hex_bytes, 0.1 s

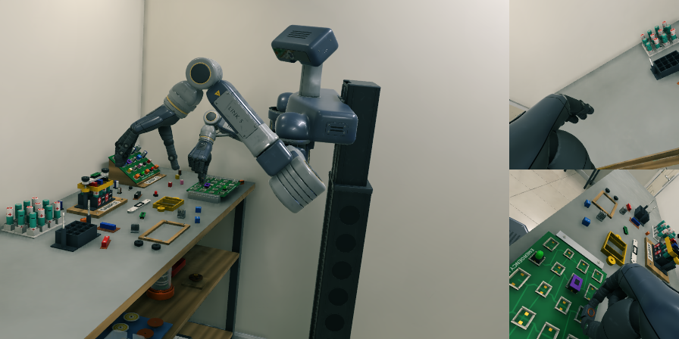R -153 599 2039, 0 100 0, -29 0 -96, 5, tips 16 34 124, 16 61 125, 7 45 62, -10 42 56, -22 42 51. L -207 320 1172, 0 100 0, 100 0 -5, 96, tips 15 12 123, 21 -106 124, 4 -106 125, -13 -107 122, -28 -104 102. Base. Camera 650, 2 26 97, 100 -9 0

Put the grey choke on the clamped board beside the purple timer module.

7FD7FC8107FE80F80BFFF800800800800800800800800800800800800800800800800800800800800800000800800800800800800800800800800800800800800800800800800
